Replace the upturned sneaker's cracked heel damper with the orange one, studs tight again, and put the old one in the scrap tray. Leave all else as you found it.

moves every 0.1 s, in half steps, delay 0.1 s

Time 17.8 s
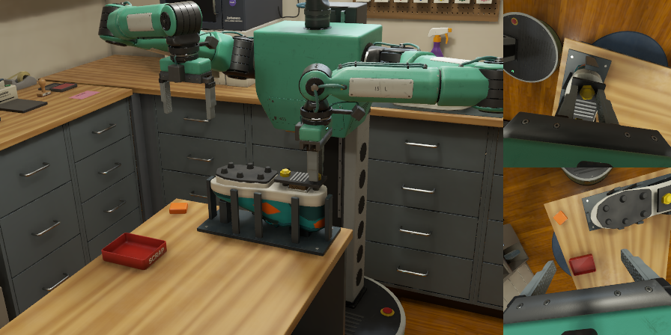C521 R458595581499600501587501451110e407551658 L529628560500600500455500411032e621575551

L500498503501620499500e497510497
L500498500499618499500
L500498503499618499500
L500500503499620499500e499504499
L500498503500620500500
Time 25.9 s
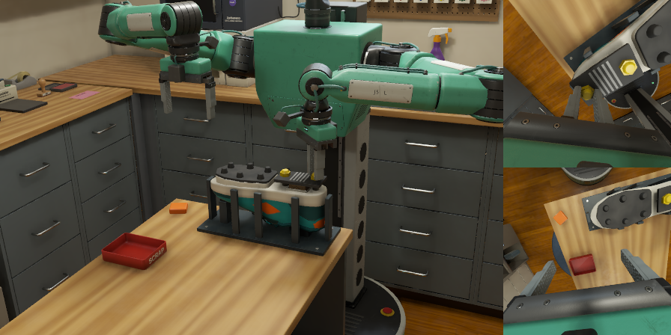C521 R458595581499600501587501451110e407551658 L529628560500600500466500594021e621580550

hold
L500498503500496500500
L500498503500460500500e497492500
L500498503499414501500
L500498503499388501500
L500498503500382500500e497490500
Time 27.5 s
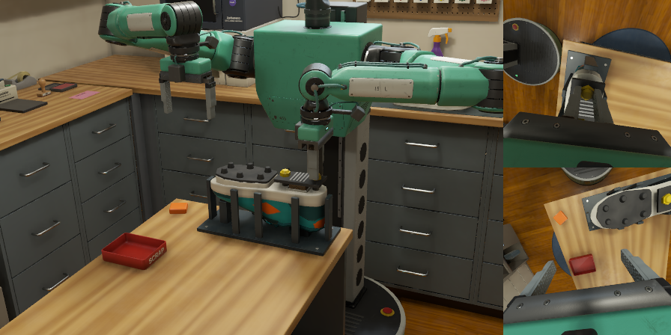C521 R458595581499600501587501451110e407551658 L529628560500600500469500405021e621575551

L499498501500380500500
L499498501500380500500e497488500
L500498503500380500500
L500496503499382501500
L500496503499382501500
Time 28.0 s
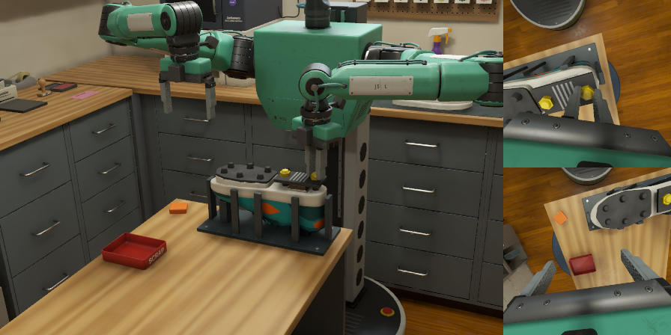C521 R458595581499600501587501451110e407551658 L529628560500600500570500429021e621572551

L500498503500382500500e497490500
L500498503500380500500
L500496503500380500500e496486502
L500496503500380500500
L499496501499384501500
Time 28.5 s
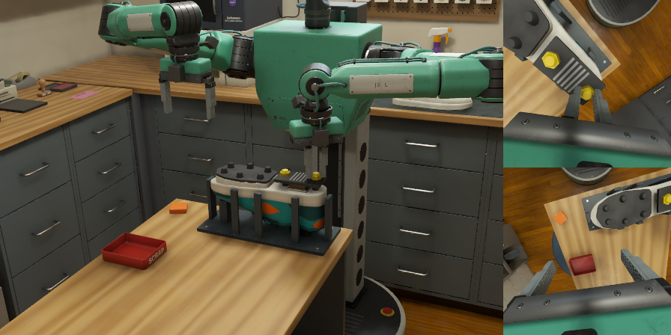C521 R458595581499600501587501451110e407551658 L529628560500600500596500529021e621569552

L499496501499420501500
L500496503500466500500e497492500
hold
hold
L501498501499500501511
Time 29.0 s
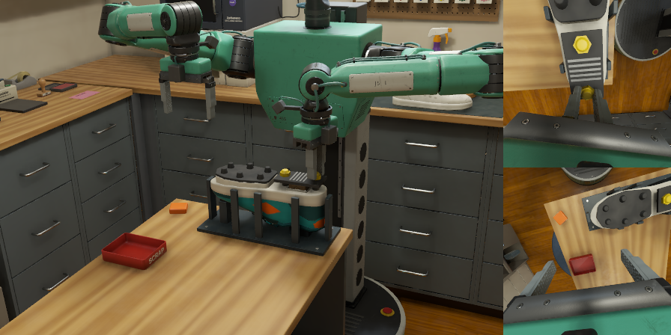C521 R458595581499600501587501451110e407551658 L529627560500600501564499577021e621567552

hold
hold
hold
L499498501500504500500
L499498501499540499500
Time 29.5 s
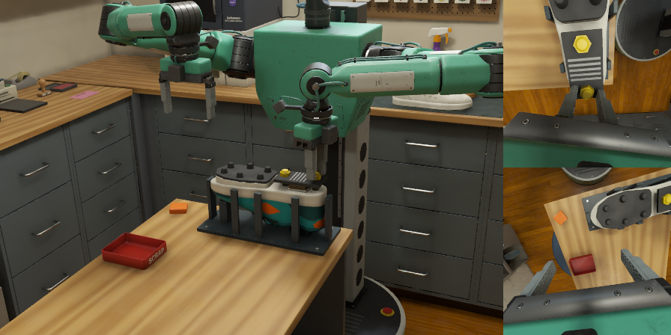C521 R458595581499600501587501451110e407551658 L529627560500600500564500577032e622568552

L500498503499586499500
L502500504500610497500e496512496
L500498503501616499500
L500498503500620500500e497512497
L500498503500620500500
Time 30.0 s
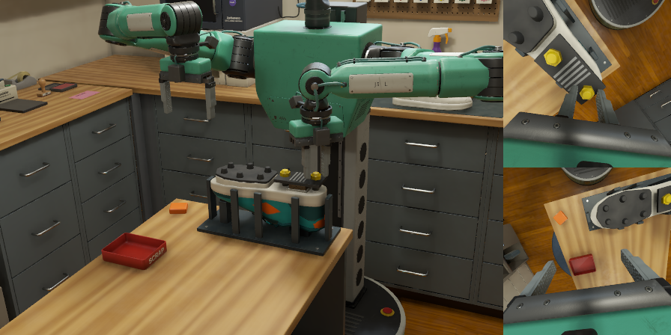C521 R458595581499600501587501451110e407551658 L529627560500600500599500514032e621570551

L500498503499620499500e497508497
L500500503499618499500
L500498503499620499500
L501498501500618500500e499510499
L501498501500620500500
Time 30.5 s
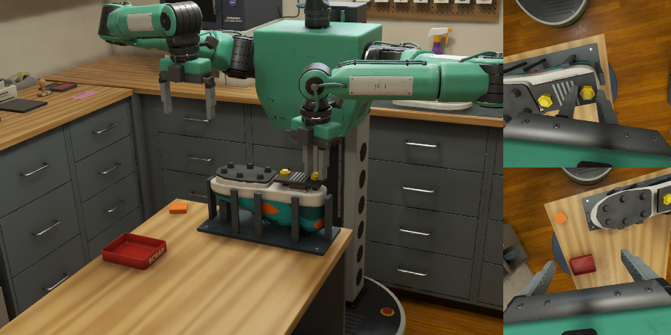C521 R458595581499600501587501451110e407551658 L529627560500600500558500419032e621573551

L500498503499618499500
L500498503499620499500e494508498
L500498503499620499500
L500498503499620499500
L500500503499618499500e494510498
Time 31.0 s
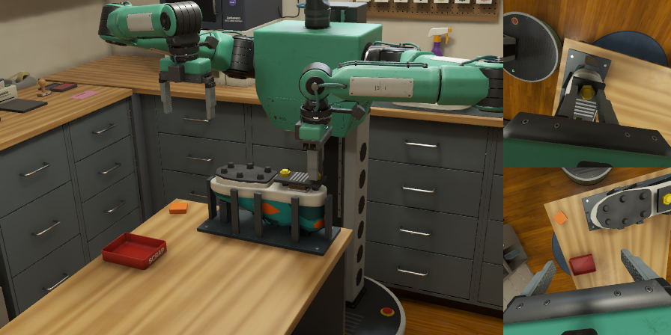C521 R458595581499600501587501451110e407551658 L529627560500600500455500411032e621575551

L501498501500618500500
L501498501500620500500e500502500
L500498503499620499500
L500498503499620499500
L500498503499618499500
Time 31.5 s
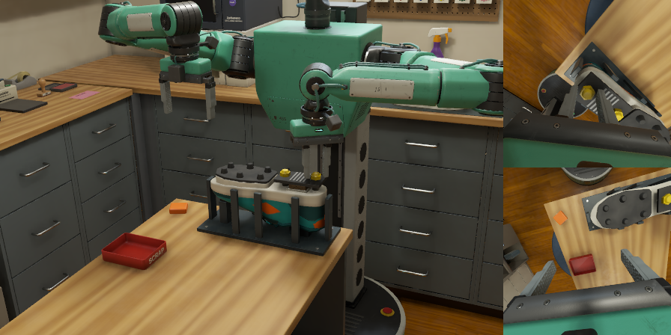C521 R458595581499600501587501451110e407551658 L529627560500600500400500499032e621577550

L500498503500618500500e499508499
L500498503500618500500
L501498501499616499500
L501500501499580499500
L500500503500534500500
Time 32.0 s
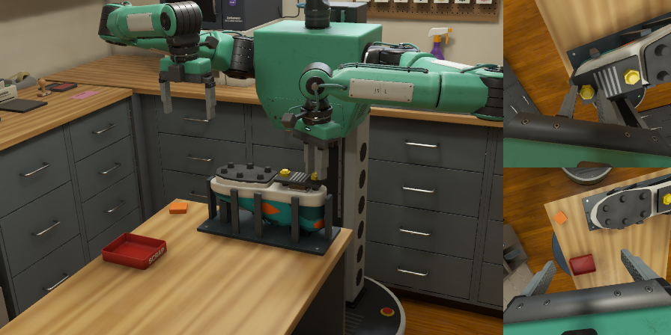C521 R458595581499600501587501451110e407551658 L529627560500600500452500588032e621579550

hold
hold
L500498503500500500468
hold
hold
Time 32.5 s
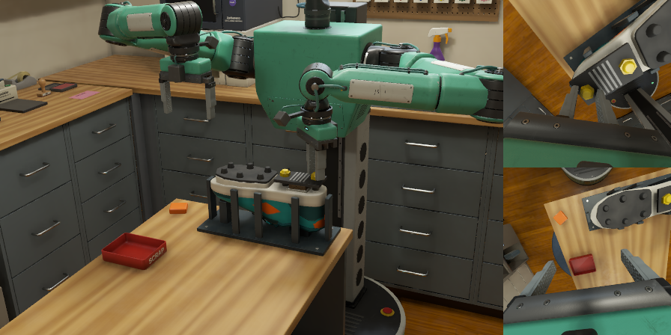C521 R458595581499600501587501451110e407551658 L529628560500600500466500594021e621580550

hold
L499498501500496500500
L499498501500462500500e497488500
L499498501500418500500
L499498501500394500500
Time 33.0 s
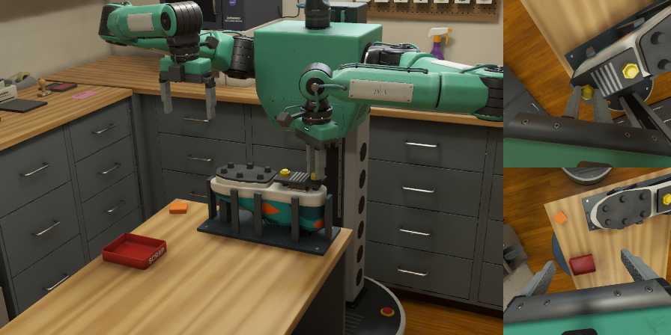C521 R458595581499600501587501451110e407551658 L529628560500600500449500586021e621579550

L499498501499388501500
L500498500499388501500e500494500
L501498501499386501500
L501498501499388501500e499488501
L500498503501386501500
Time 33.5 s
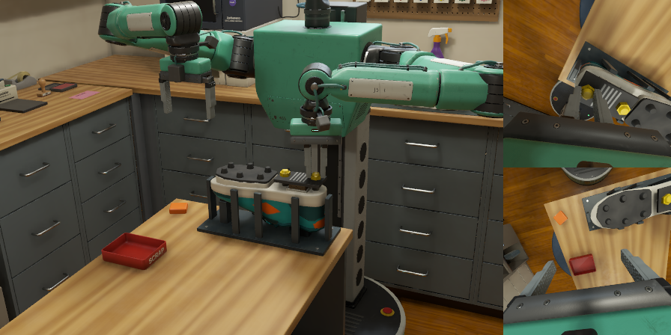C521 R458595581499600501587501451110e407551658 L529627560500600500400500501021e621577550

L500498503501386501500
L501498501500386503500
L501496501499388501500e501488501
L501498501499388501500
L501498501500386503500
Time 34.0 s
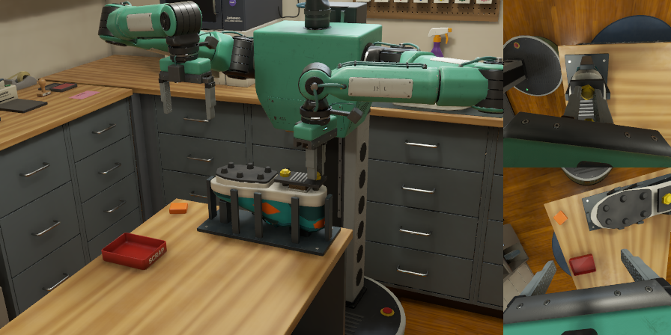C521 R458595581499600501587501451110e407551658 L529627560500600500447500415021e621575551

L501498501501386501500e497494500
L501498501501386501500
L500498503500386500500
L500498503500388500500e497490500
L500498503501388501500
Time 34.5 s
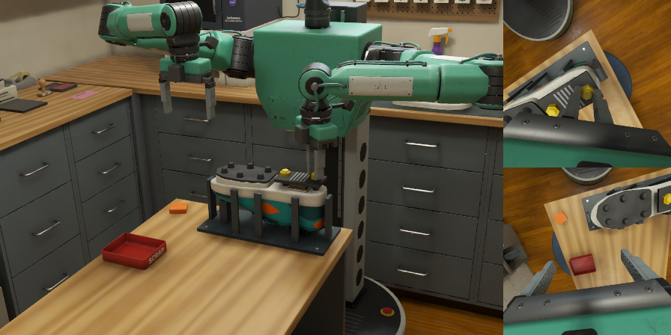C521 R458595581499600501587501451110e407551658 L529627560500600500547500412021e621573551

L500498503500388500500
L500498503500388500500e497490500
L500498503499388501500
L500498503499386501500
L500498503501386501500e499492501
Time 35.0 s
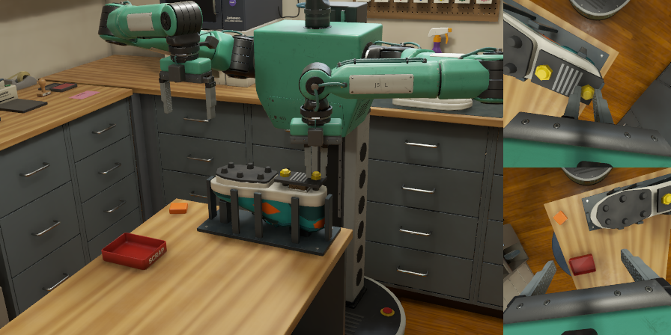C521 R458595581499600501587501451110e407551658 L529627560500600500600500495021e621570551

L499498504501388501500
L499498504500388500500e496486502
L499496504499390501500
L499494501499424501500
L500490503500468500500
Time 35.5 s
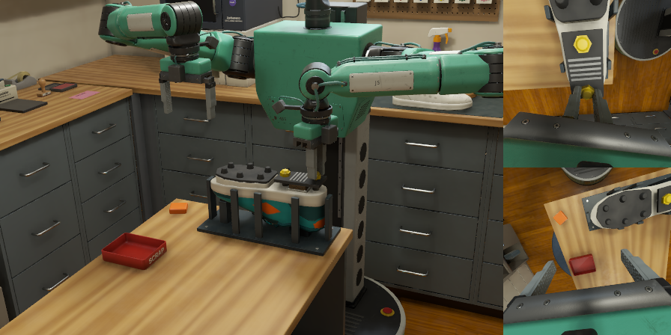C521 R458595581499600501587501451110e407551658 L529627560500600500558500581021e621567552

L500490503500494500500
hold
L500498503
hold
L500498503
L499484501
L497468497500502500500
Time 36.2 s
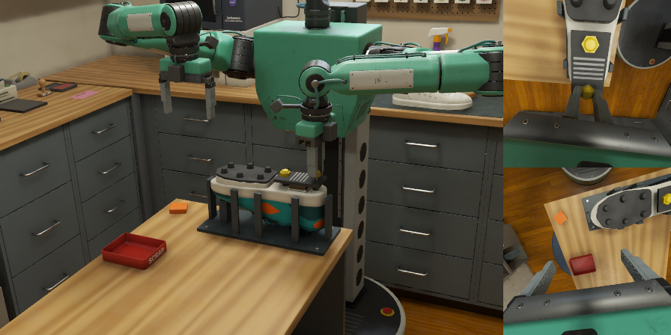C521 R458595581499600501587501451110e407551658 L529626560500600500552500585021e621567552

L480466471500528500500
L459474440500562500500e458496490
L445490417500584500500e445504486
L439502409499590499500
L441520413497592500500
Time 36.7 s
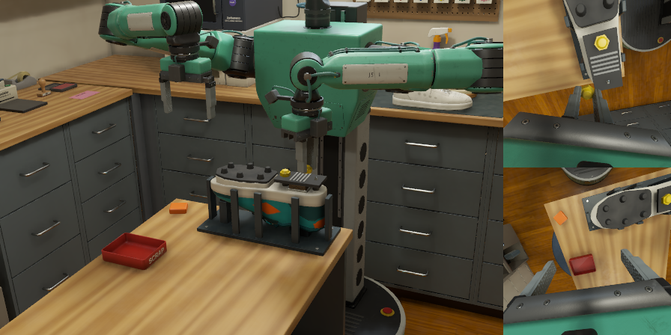C521 R458595581499600501587501451110e407551658 L521620549500600501580500560021e615565551

L442532414497594500500
L448548420499592501500e436532488
L453562426497592500500
L459578437497592500500
L467590450497592500500
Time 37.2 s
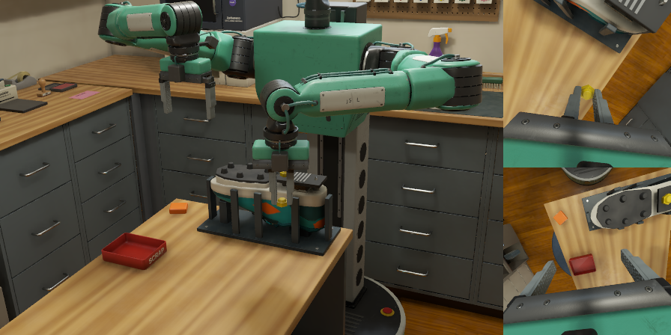C521 R458595581499600501587501451110e407551658 L507630526500600501598500479021e598573547

L476600463499592501500e456554496
L484604475497592500500e469552499
L492600488497586500500e472550499
L496588496500574500500
L499564499500548500500
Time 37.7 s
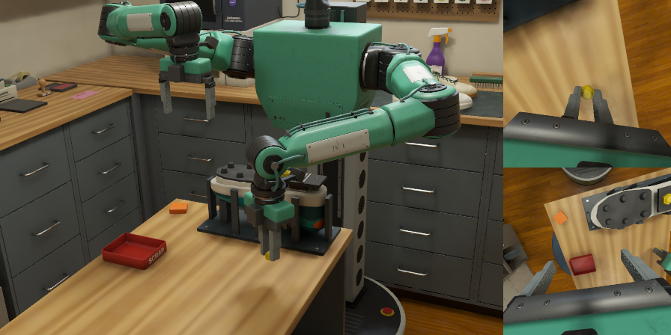C521 R458595581499600501587501451110e407551659 L501656517500600500552500414021e589586546

L501540501500520500500
L503522503
L500514503
L500508503
hold
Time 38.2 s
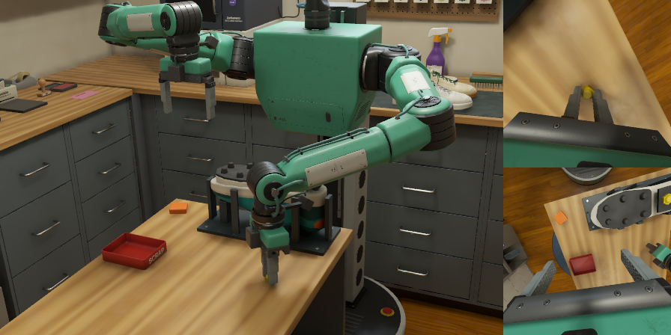C521 R458595581499600501587501451110e407551659 L500667517500600500532500405021e587593547

L501500501
hold
L501500501499500501513
hold
hold
hold
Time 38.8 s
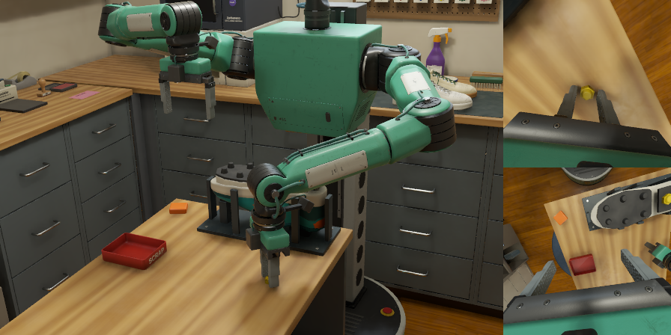C521 R458595581499600501587501451110e407551659 L500668517500600500532500405034e587593547

L500496503
L500486503
L501472501500502500500
L502446504499528499500
L502422507499562499500e501462499
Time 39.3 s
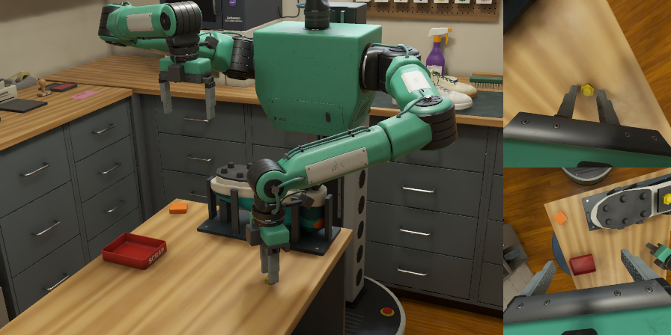C521 R458595581499600501587501451110e407551659 L501664517500600500529500404034e588592547

L502408513500586500500e506456500
L505404518500598500500e506456500
L507406528500602497500
L511406536500604497500
L512416550500604500500
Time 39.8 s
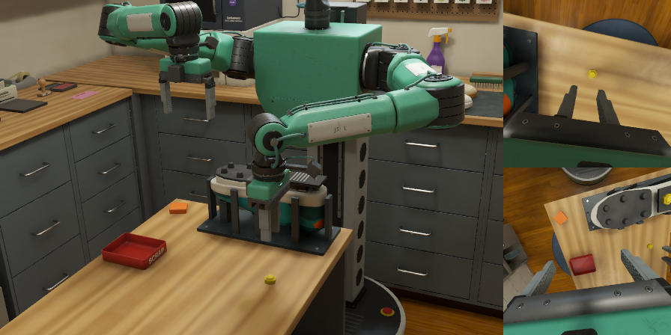C521 R458595581499600501587501451110e407551659 L501641521500600500449500414034e591581547

L514424563500606500500e521468503
L517438574499606499500e521472503
L519446584499604499500e521478503
L520460589500604497500e521486503
L521468591501604499500e517492502
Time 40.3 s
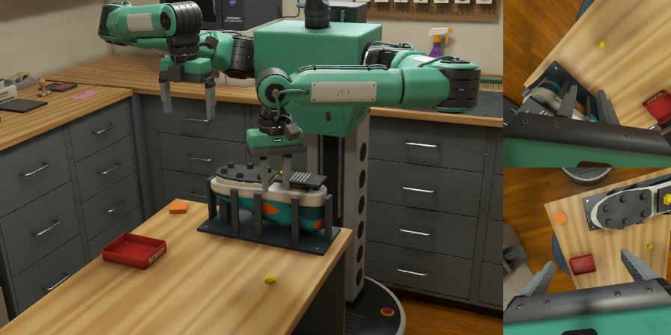C521 R458595581499600501587501451110e407551658 L506623539500600499400499492034e598573547

L521480594501604499500e516502500
L521490594501604499500e511506499
L519498587501604499500e506506500
L516498573501604499500e501508499
L512502550500604500500e499512499
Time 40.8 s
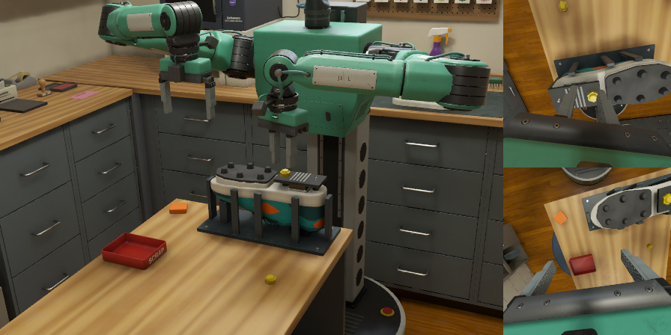C521 R458595581499600501587501451110e407551658 L511620563500600500436500577034e602572548

L508502531500602500500e496512499
L502502515501568499500
L502500507501528499500
L500500503500506500500
hold
